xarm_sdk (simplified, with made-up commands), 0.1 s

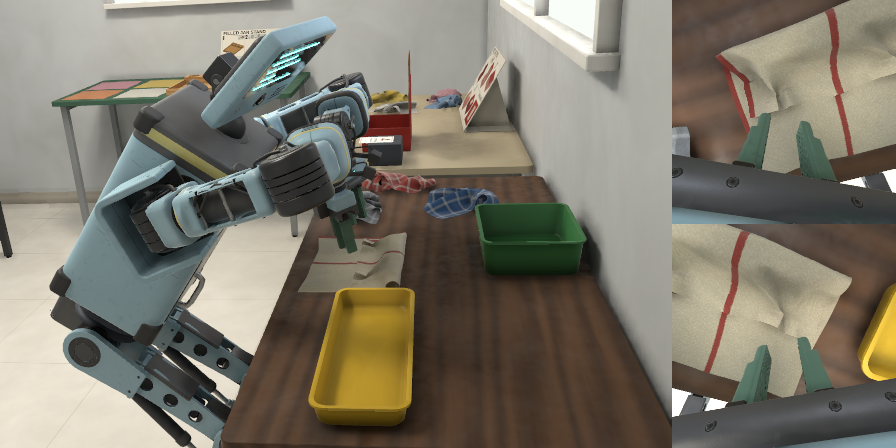R 399 -82 85, 20 2 -98, 52 -85 9, 30. L 404 88 84, 21 -1 -98, -52 -85 -10, 30. Base. Camera 569 -1430 645, -13 93 -35, 99 12 -6
right.set_servo_cartesian([399.3, -81.5, 84.8, 174.6, -10.5, 32.7])
right.set_gripper_position(235)
left.set_servo_cartesian([404.1, 88.2, 83.8, -174.0, -10.7, -32.8])
left.set_gripper_position(229)
base.move(0.0, 0.0, 0.0)

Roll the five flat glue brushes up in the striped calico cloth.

right.set_servo_cartesian([396.7, -81.7, 87.5, 174.6, -8.3, 35.6])
left.set_servo_cartesian([401.7, 89.4, 86.6, -174.1, -8.6, -35.7])
base.move(0.1, -0.1, 0.0)
